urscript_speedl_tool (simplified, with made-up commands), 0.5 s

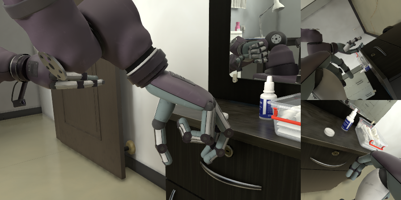R 55 190 427, 4 100 2, 100 -4 7, 50, tips 15 9 140, 24 74 140, 6 75 140, -9 32 70, -22 31 62. L -131 88 636, 92 13 36, -37 0 93, 30, tips 15 -9 140, 15 -75 141, 7 -35 80, -9 -32 70, -22 -32 62. Camera 789, -1 21 98, 100 4 0

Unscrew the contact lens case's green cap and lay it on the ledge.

right: speedl(in_tool([-0.010, 0.004, 0.200, 0.00, 0.01, -0.19]), a=5)
right: rq_move(143)
right: set_thumb([0.000, 0.000, 0.000])
right: set_index([0.000, 0.000, 0.000])
right: set_middle([0.000, 0.000, 0.000])
right: set_ring([0.000, 0.000, 0.000])
right: set_little([0.000, 0.000, 0.000])
left: speedl(in_tool([0.000, 0.000, 0.000, 0.00, 0.00, 0.00]), a=5)
left: rq_move(187)
left: set_thumb([0.000, 0.000, 0.000])
left: set_index([0.000, 0.000, 0.000])
left: set_middle([0.000, 0.000, 0.000])
left: set_ring([0.000, 0.000, 0.000])
left: set_little([0.000, 0.000, 0.000])
